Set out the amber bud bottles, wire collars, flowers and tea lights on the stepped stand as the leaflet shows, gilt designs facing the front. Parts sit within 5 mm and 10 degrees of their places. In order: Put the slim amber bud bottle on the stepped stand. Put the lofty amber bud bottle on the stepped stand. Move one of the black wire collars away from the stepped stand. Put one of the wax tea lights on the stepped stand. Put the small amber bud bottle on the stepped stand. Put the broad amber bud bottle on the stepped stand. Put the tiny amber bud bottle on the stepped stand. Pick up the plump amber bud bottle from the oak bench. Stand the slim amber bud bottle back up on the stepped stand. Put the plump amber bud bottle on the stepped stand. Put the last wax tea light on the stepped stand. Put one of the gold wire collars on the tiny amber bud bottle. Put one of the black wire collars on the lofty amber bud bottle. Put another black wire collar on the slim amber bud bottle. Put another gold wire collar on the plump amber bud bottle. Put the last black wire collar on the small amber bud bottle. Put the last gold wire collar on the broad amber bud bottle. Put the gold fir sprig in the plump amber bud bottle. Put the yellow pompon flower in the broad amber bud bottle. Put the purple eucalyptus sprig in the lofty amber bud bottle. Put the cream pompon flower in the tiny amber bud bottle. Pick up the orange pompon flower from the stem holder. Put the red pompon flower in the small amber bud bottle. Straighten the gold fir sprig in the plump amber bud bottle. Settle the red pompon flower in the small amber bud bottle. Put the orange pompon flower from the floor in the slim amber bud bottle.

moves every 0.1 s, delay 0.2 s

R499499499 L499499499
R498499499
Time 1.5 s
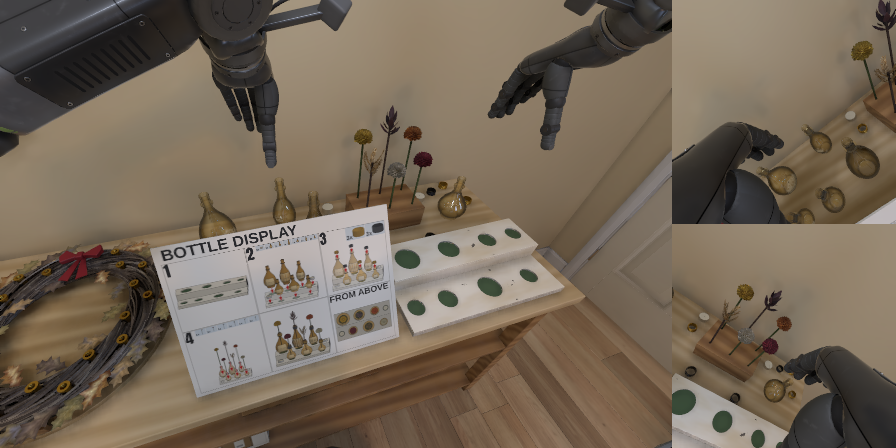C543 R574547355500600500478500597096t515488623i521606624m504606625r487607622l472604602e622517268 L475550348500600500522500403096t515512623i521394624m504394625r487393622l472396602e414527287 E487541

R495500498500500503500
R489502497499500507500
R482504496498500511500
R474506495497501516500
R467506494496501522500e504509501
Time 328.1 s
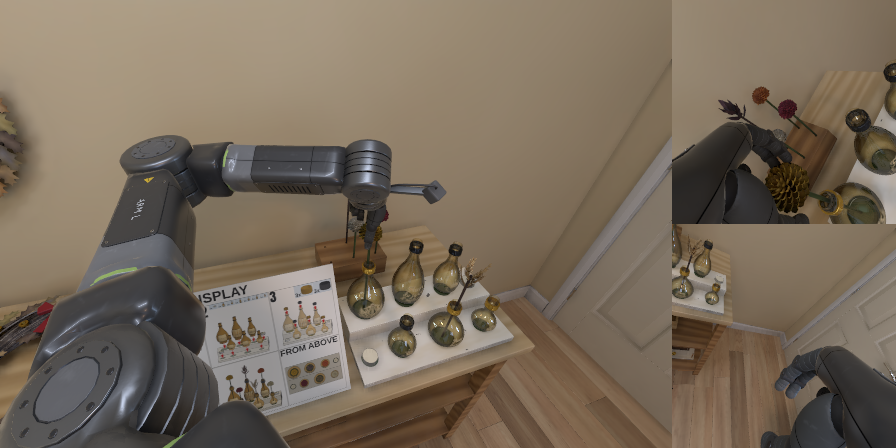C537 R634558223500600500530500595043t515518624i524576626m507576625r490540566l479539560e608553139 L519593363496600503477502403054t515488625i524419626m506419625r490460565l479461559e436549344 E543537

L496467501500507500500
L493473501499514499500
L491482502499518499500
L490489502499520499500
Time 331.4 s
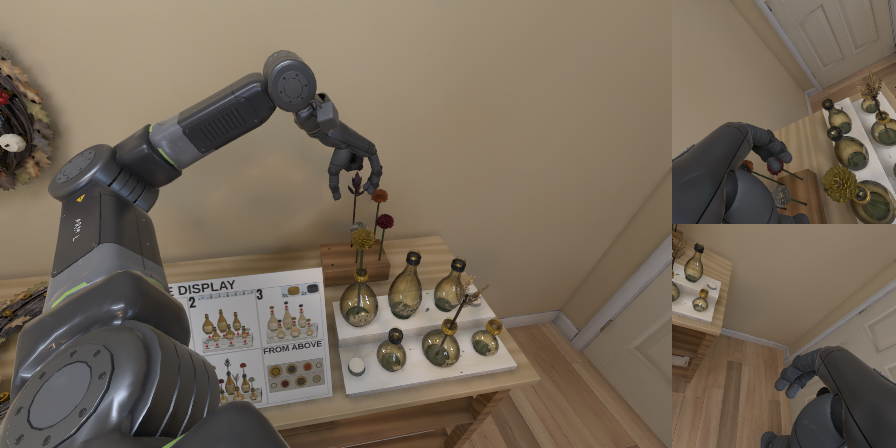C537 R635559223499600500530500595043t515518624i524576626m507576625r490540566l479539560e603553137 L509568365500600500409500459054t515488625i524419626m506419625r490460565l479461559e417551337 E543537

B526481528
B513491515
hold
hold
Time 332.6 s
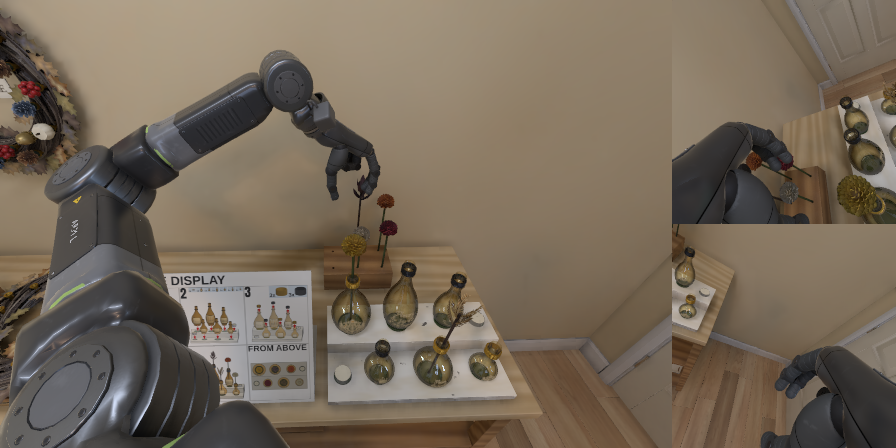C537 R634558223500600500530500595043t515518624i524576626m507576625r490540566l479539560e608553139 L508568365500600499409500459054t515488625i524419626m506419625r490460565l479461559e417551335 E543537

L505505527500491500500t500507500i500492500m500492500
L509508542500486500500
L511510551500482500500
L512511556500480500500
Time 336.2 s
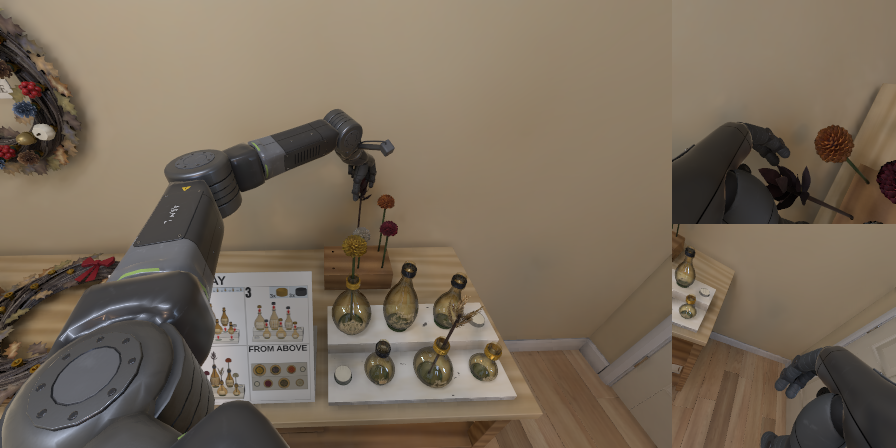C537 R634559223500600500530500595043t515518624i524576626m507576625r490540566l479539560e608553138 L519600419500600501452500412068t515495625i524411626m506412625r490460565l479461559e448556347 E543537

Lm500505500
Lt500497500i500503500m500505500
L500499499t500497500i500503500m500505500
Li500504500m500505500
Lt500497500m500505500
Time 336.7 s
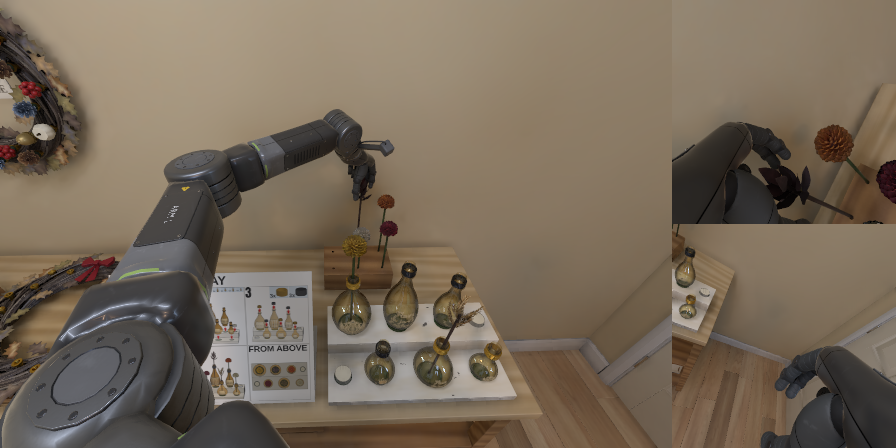C537 R634559223500600500530500595043t515518624i524576626m507576625r490540566l479539560e608553139 L519600419500600501452500412062t515492625i524414626m506417625r490460565l479461559e447556347 E543537

Lt500497500i500504500m500505500
Lt500497500i500505500m500505500
Lt500496500m500505500
Lt500496500i500505500m500505500
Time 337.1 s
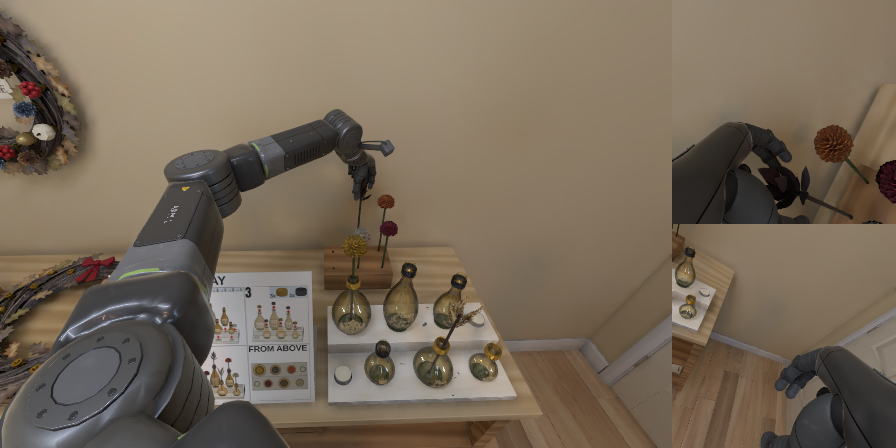C537 R634559223500600500530500595043t515518624i524576626m507576625r490540566l479539560e608553139 L519600419500600501452500412053t515489625i524418626m506423625r490460565l479461559e447556347 E543537

Lt500496500i500506500m500505500
Lt500495500i500506500m500505500
Lt500495500i500506500m500505500
Lt500495500i500507500m500505500
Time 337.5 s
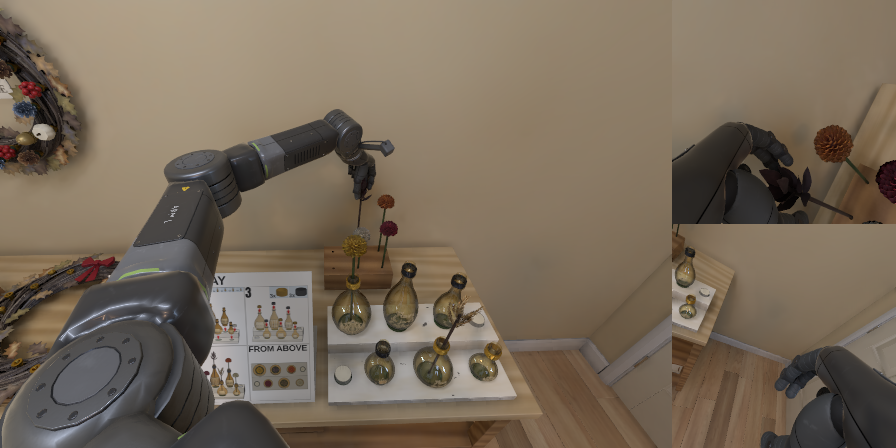C537 R634559223500600500530500595043t515518624i524576626m507576625r490540566l479539560e608553138 L519600419500600501452500412043t515485625i524424626m506429625r490460565l479461559e447556347 E543537

Lt500499500i500507500m500503500
Lt500496499i499503499m500502499
Lt500495499i499501499r500500499l500500499
Lr500500498l500500498
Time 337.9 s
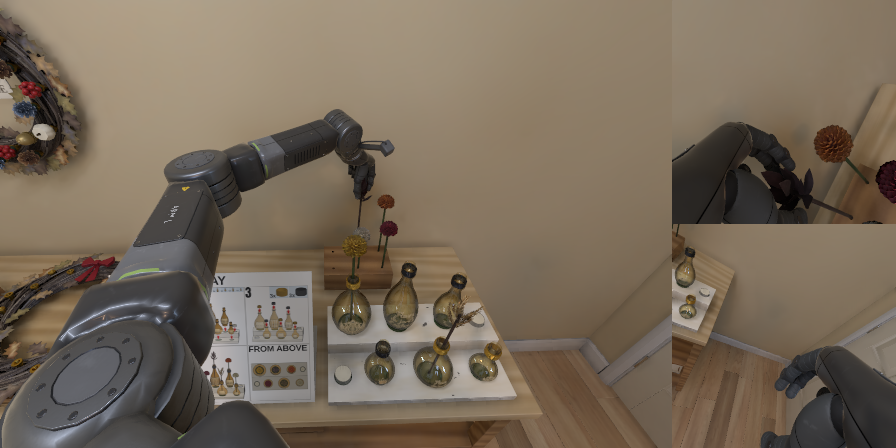C537 R634559223500600500530500595043t515518624i524576626m507576625r490540566l479539560e608553139 L519600419500600501452500412036t515483625i524430626m506434626r490460565l479461559e447556347 E543537

Lr500500497
Ll500500498
hold
hold
L499488500e501492499
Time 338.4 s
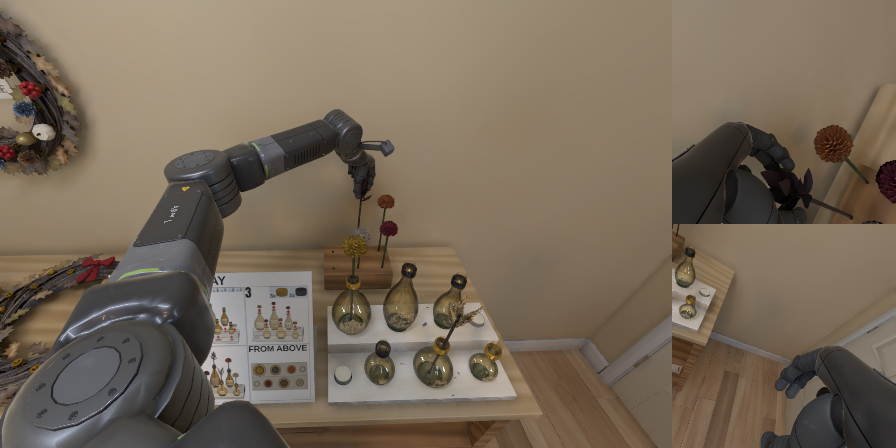C537 R634559223500600500530500595043t515518624i524576626m507576625r490540566l479539560e608553138 L519600419500600500452500412036t515482625i524429626m506433625r491460563l478461557e447556347 E543537

L499477500
L500468500
L500468499
L500467499
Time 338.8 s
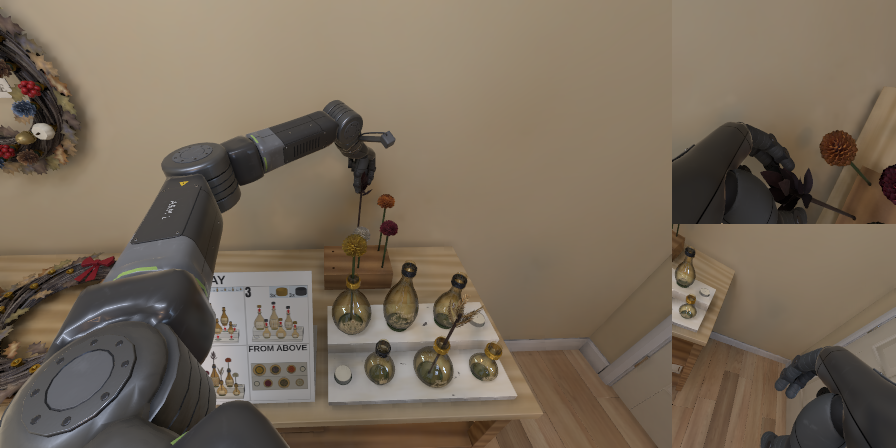C537 R634558223500600500530500595043t515518624i524576626m507576625r490540566l479539560e608553138 L519594419500600501452500412036t515482625i524429626m506433625r491460562l478461556e448554347 E543537

L499466499
L499462500
L499458500
L500452499
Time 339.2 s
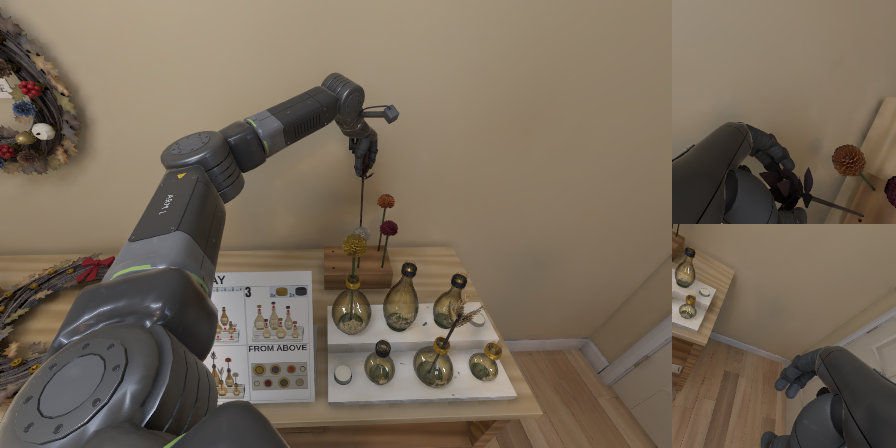C537 R634558223500600500530500595043t515518624i524576626m507576625r490540566l479539560e608553139 L519580419500600500452500412035t515482625i524430626m506433625r491460562l478461556e449549347 E543537

L500446498e515474497
L501444493500500499500e513472496
L503445486
L506451475
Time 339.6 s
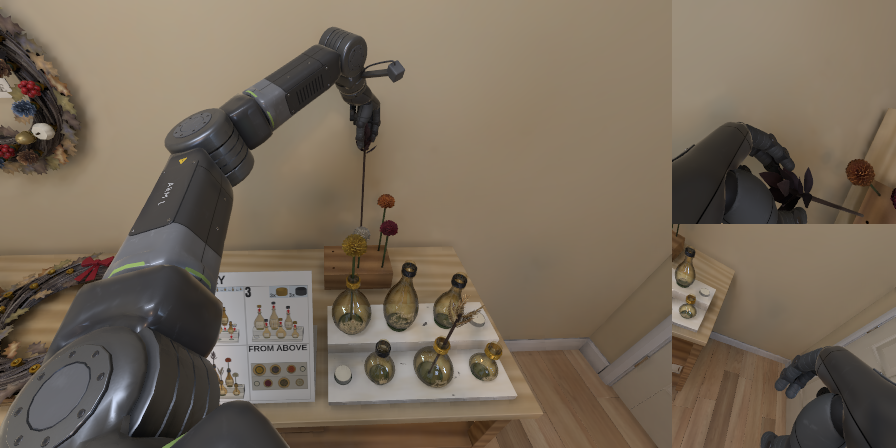C537 R634558223500600500530500595043t515518624i524576626m507576625r490540566l479539560e608553138 L520560419500600500452500412035t515482625i524430626m506433625r491460562l478461556e454541347 E543537

L510458466501499500500
L512466458
L514472452500500499500
L514479450e492490495
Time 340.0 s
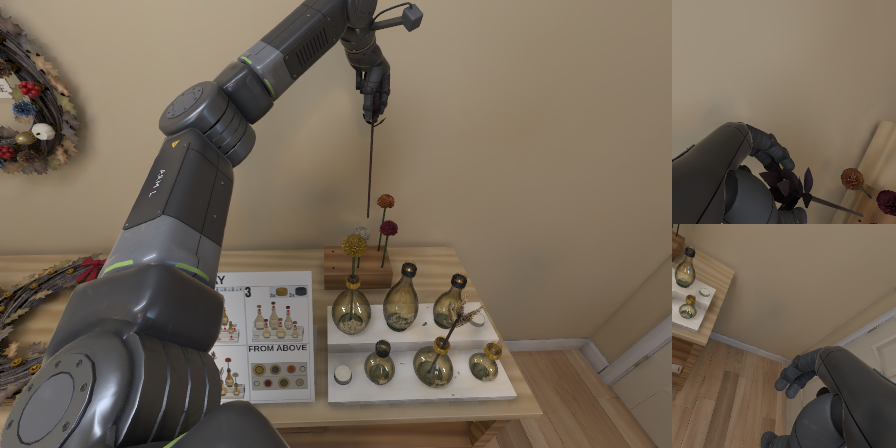C537 R634558223500600500530500595043t515518624i524576626m507576625r490540566l479539560e608553139 L523542408501600501453502412035t515482625i524430626m506433625r491460562l478461556e457533345 E543537

L514482448500500499500
L515485447500500499500
L515486447
L515486448500500499500
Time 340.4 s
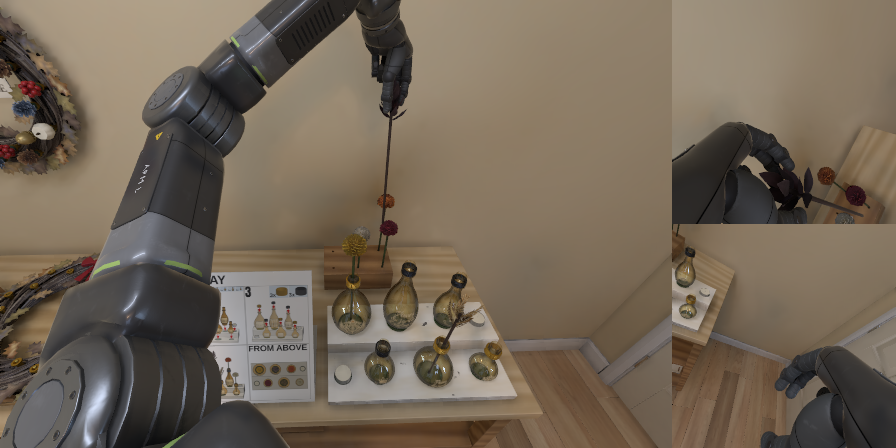C537 R634558223500600500530500595043t515518624i524576626m507576625r490540566l479539560e608553139 L529533388502600502453503412035t515482625i524430626m506433625r491460562l478461556e454528343 E543537

L516486447
L516487448e510485494
L514488452499500499500e510483493
L510496464e507490496
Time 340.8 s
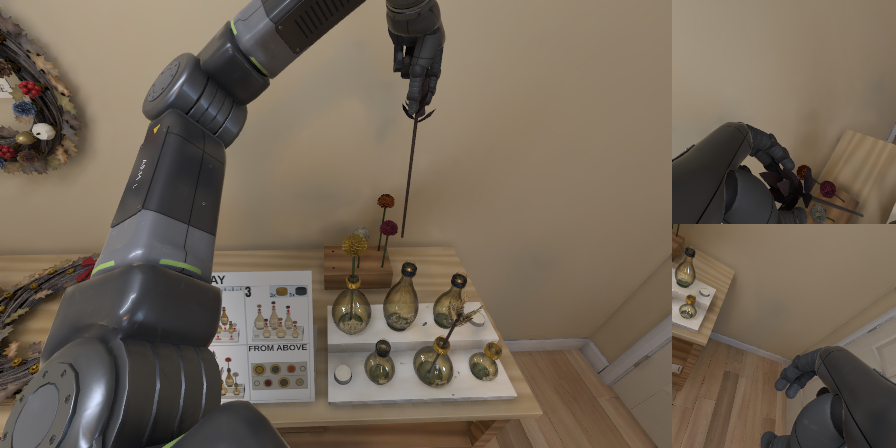C537 R634558223500600500530500595043t515518624i524576626m507576625r490540566l479539560e608553139 L536528366504600503453504412035t515482625i524430626m506433625r491460562l478461556e456525342 E543537

L505504477
L501506491
hold
L499500502
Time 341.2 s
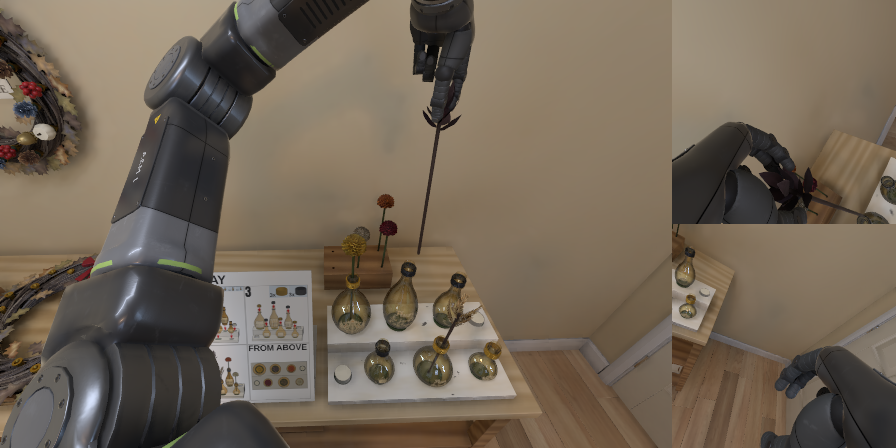C537 R634558223500600500530500595043t515518624i524576626m507576625r490540566l479539560e608553139 L540527353504600503453504412035t515482625i524430626m506433625r491460562l478461556e458521341 E543537

hold
hold
L499501500
L499502500501500501500
L499503500
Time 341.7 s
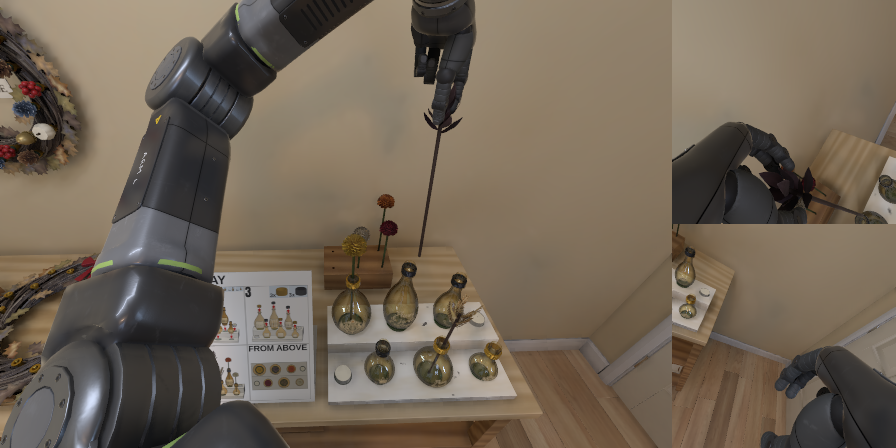C537 R634558223500600500530500595043t515518624i524576626m507576625r490540566l479539560e608553139 L540528353504600502453504412035t515482625i524430626m506433625r491460562l478461556e459521341 E543537

L499504500501500502500
L499506501500500502500
L500506500500500503500
L500504500
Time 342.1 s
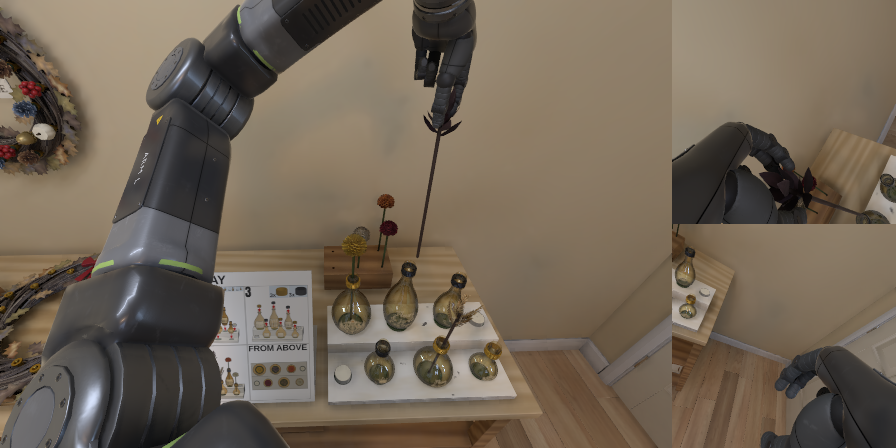C537 R634558223500600500530500595043t515518624i524576626m507576625r490540566l479539560e608553139 L540529353503600503453504412035t515482625i524430626m506433625r491460562l478461556e459521341 E543537

L500503500
L499505500
L498508500
L498509501500500501500
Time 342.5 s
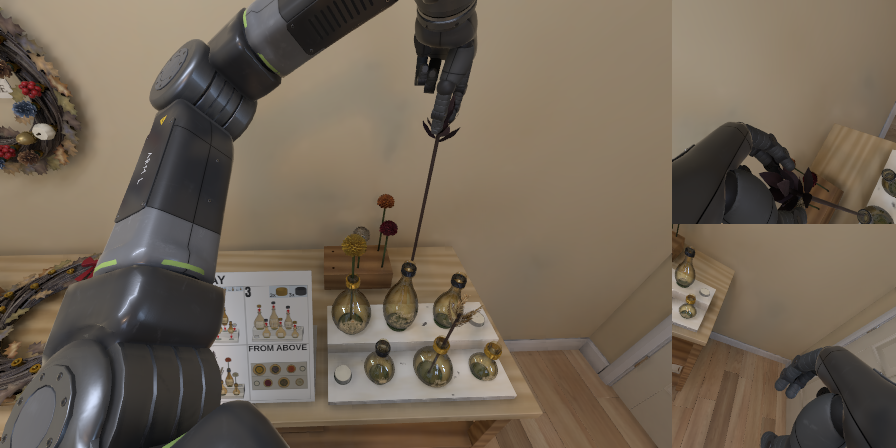C537 R634558223500600500530500595043t515518624i524576626m507576625r490540566l479539560e608553139 L540531353500600503453503412035t515482625i524430626m506433625r491460562l478461556e460522341 E543537

L498509501
L499506501
hold
hold
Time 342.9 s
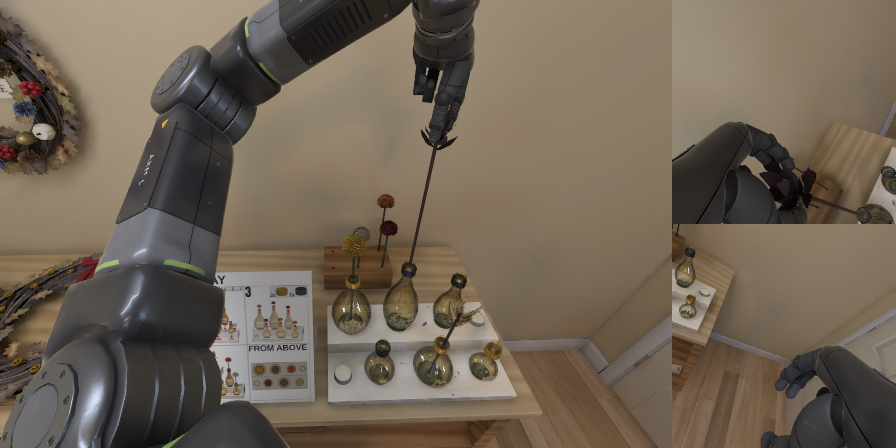C537 R634558223500600500530500595043t515518624i524576626m507576625r490540566l479539560e608553139 L540535353499600503453503412035t515482625i524430626m506433625r491460562l478461556e459523342 E543537

hold
hold
hold
L498500501
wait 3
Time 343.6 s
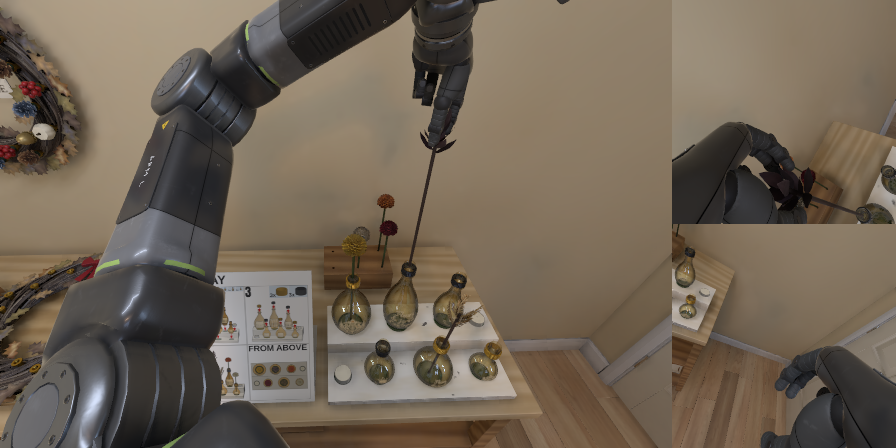C537 R634558223500600500530500595043t515518624i524576626m507576625r490540566l479539560e608553139 L540536353499600503453503412035t515482625i524430626m506433625r491460562l478461556e459524342 E543537

L499504500
L499510500
L499519500
L499527501
L499534501
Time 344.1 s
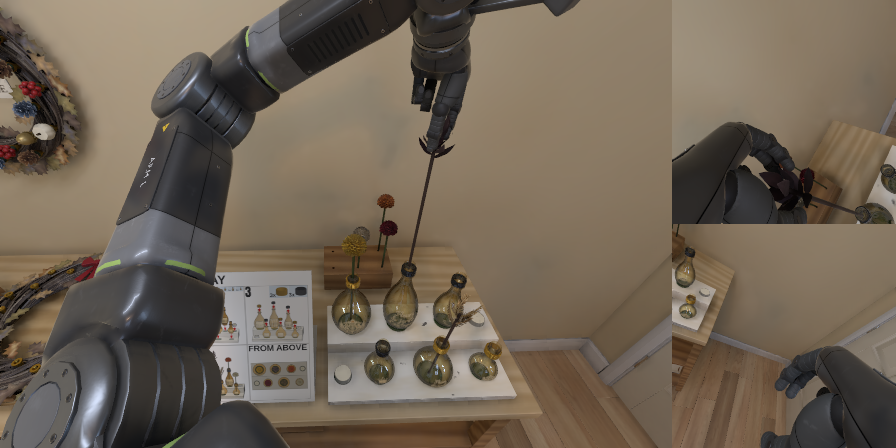C537 R634558223500600500530500595043t515518624i524576626m507576625r490540566l479539560e608553139 L540538353499600503453503412035t515482625i524430626m506433625r491460562l478461556e458525342 E543537

L498538501e490516505
L499539500e490515504
L499540500
L499540500
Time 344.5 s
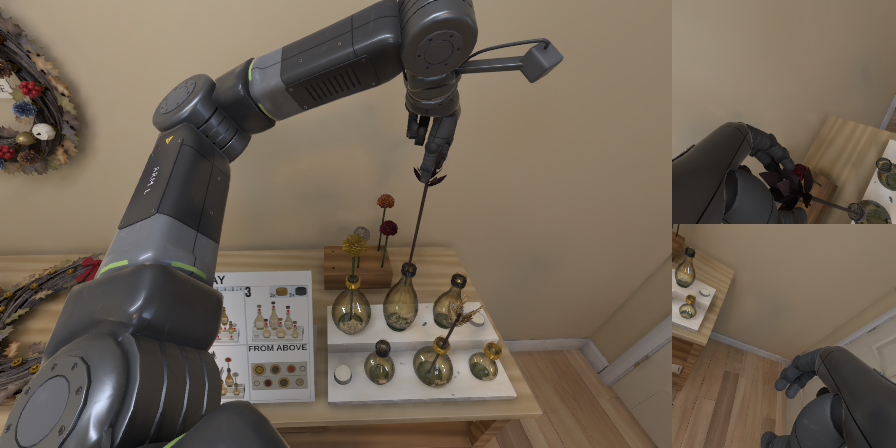C537 R634558223500600500530500595043t515518624i524576626m507576625r490540566l479539560e608553139 L540553353499600503453503412035t515482625i524430626m506433625r491460562l478461556e456531344 E543537

L499539500
L499539500
L499537501500500499500
L499533500e495513502
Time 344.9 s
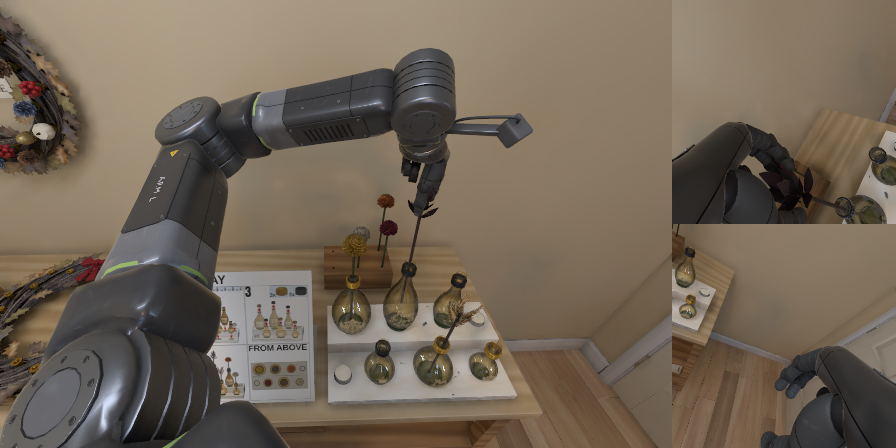C537 R634558223500600500530500595043t515518624i524576626m507576625r490540566l479539560e608553139 L540569353499600503453502412035t515482625i524430626m506433625r491460562l478461556e453538346 E543537

L499528500e497509501
L499520500
L499512501
L499505500
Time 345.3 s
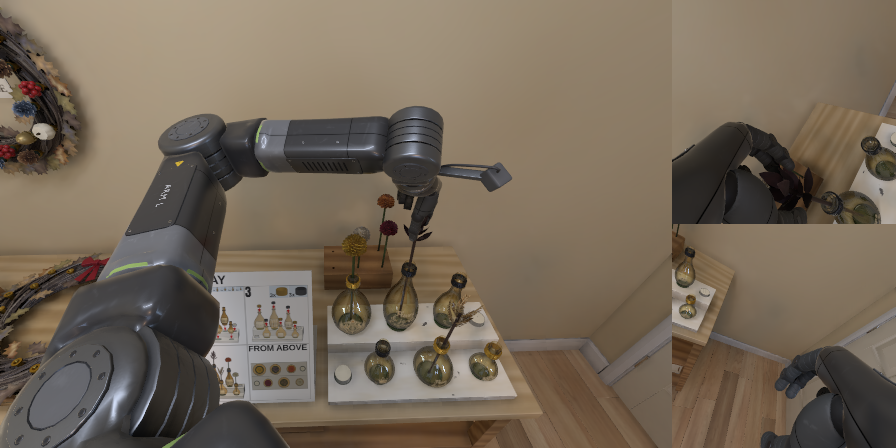C537 R634558223500600500530500595043t515518624i524576626m507576625r490540566l479539560e608553139 L540582353500600503453503412035t515482625i524430626m506433625r491460562l478461556e451543347 E543537

hold
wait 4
L498499500
L498500500
L498502500
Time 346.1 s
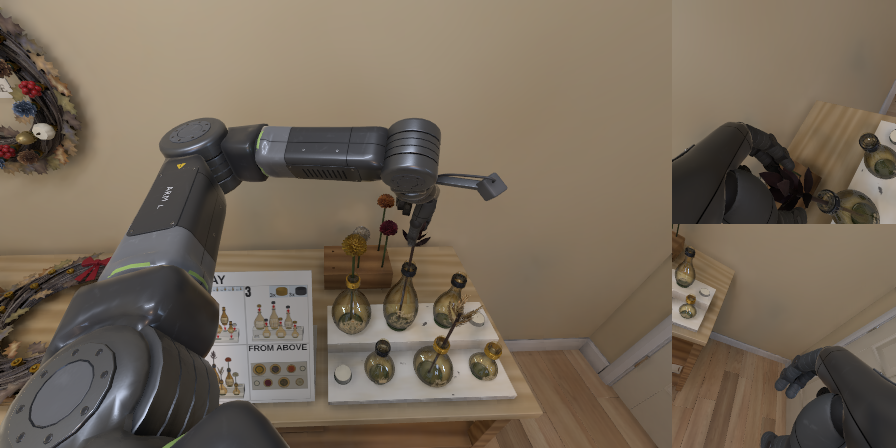C537 R634558223500600500530500595043t515518624i524576626m507576625r490540566l479539560e608553139 L540584353500600503453503412035t515482625i524430626m506433625r491460562l478461556e451545347 E543537

L499504500
hold
L500501500501500501500
hold
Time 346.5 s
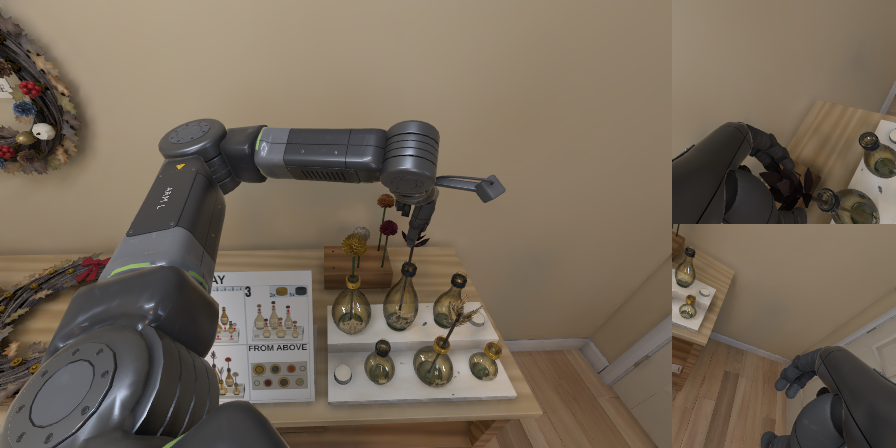C537 R634558223500600500530500595043t515518624i524576626m507576625r490540566l479539560e608553139 L540585353500600503453503412035t515482625i524430626m506433625r491460562l478461556e451545347 E543537

hold
L499499500
hold
hold
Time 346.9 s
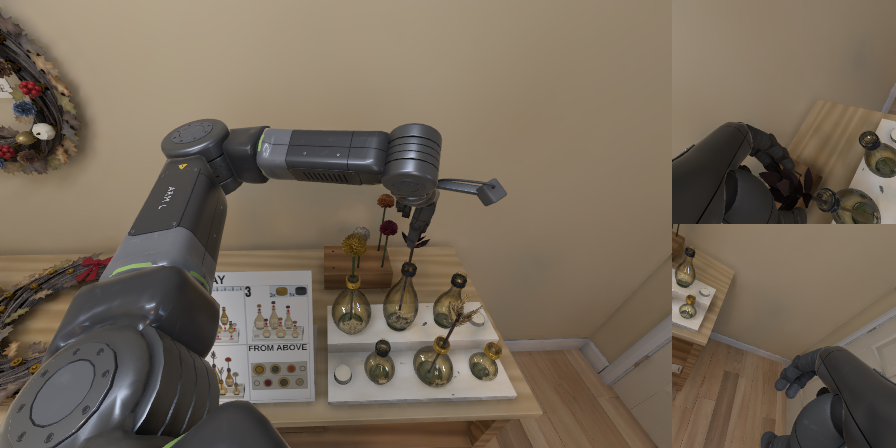C537 R634558223500600500530500595043t515518624i524576626m507576625r490540566l479539560e608553139 L540586353499600504453503412035t515482625i524430626m506433625r491460562l478461556e451545347 E543537

Lt501498500i500501500m500501500
Lt500499500i500501500m500501500
Lt500501500i500499500m500499500
Lt500502500i500498500m500498500
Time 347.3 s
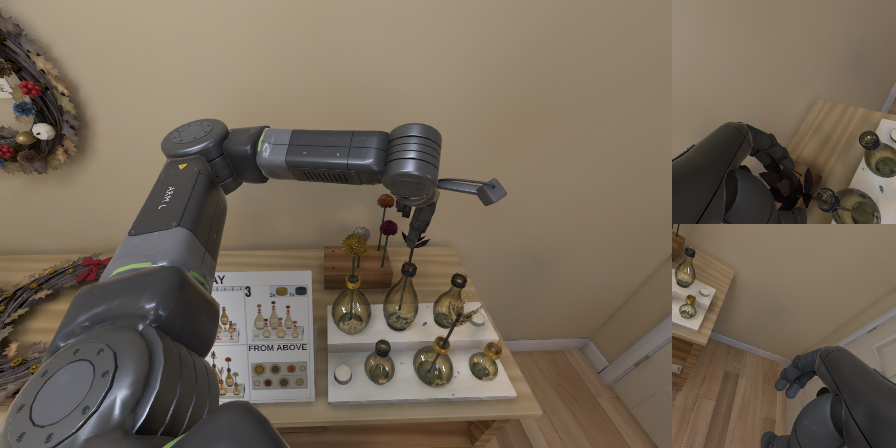C537 R634558223500600500530500595043t515518624i524576626m507576625r490540566l479539560e608553139 L540586353499600504453503412035t515482625i524430626m506433625r491460562l478461556e451545347 E543537

Lt500503500i500497500m500497500
Lt500503500i500497500m500497500
Lt500507500i500491500m500488500r500500501l500500501
Lt500511500i500487500m500483500r500500502l500500502
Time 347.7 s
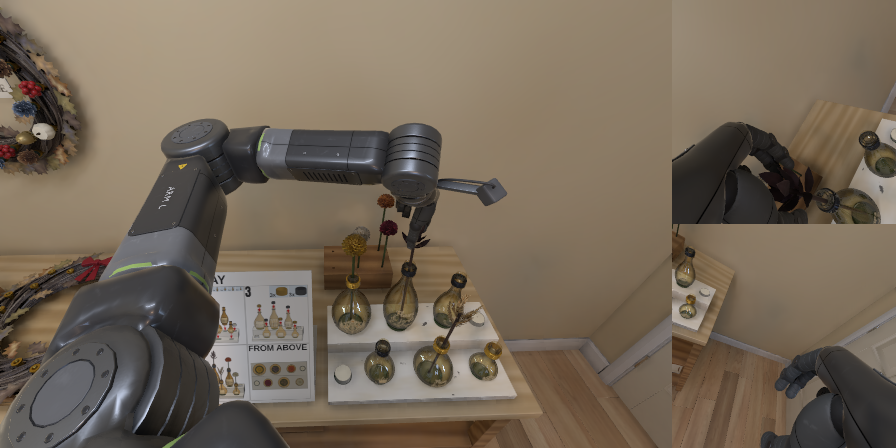C537 R634558223500600500530500595043t515518624i524576626m507576625r490540566l479539560e608553139 L540586353499600504453503412039t515484625i524428626m506431626r491460562l478461556e451545347 E543537

Lt500513500i500485500m500482500
Lt500508500r500500502l500500502
Lt500503500r500500502
Ll501500501
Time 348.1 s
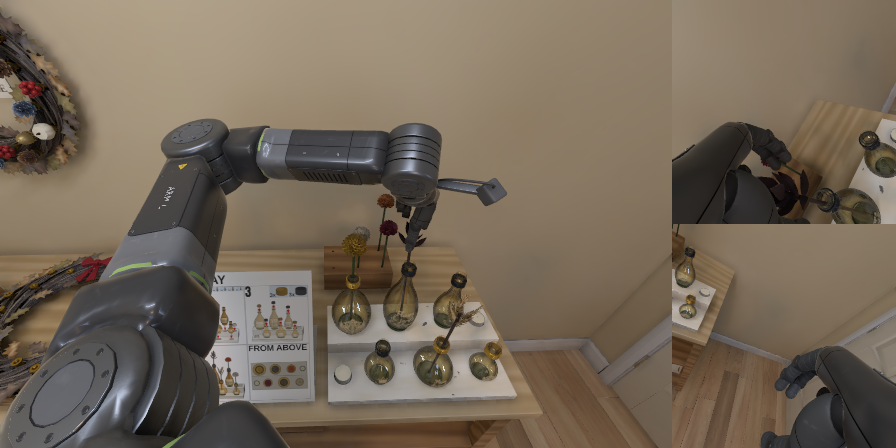C537 R634558223500600500530500595043t515518624i524576626m507576625r490540566l479539560e608553139 L540586353499600504453503412064t515494625i524415626m506415626r491460564l478461558e451545347 E543537

hold
hold
hold
L497499499
L495499499t500499500i500501500m500503500
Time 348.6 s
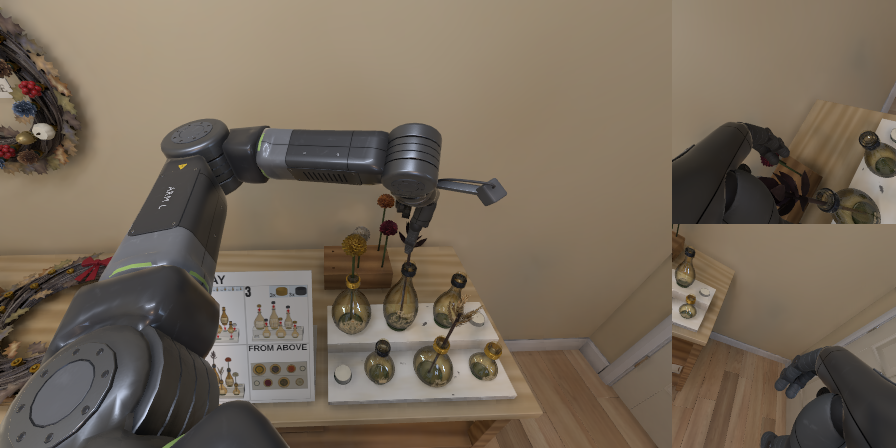C537 R634558223500600500530500595043t515518624i524576626m507576625r490540566l479539560e608553139 L540586353499600504453503412072t515497625i524410626m506410626r491460566l479461559e451545347 E543537

L495499499t500497500i500504500m500505500
hold
Lt500497500m500505500
Lt500497500i500504500m500505500
